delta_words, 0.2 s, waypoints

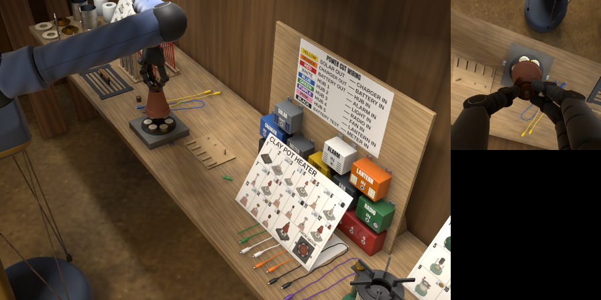R -277 1189 1901, 0 100 0, -76 0 65, 19, tips 0 -22 176, 15 20 178, -15 18 178. Base. Camera 1439, 1 63 78, 100 -1 0

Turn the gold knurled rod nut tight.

R left 1 near 1 cw 24 close 15t500510497i500493498m500491497 B500500500
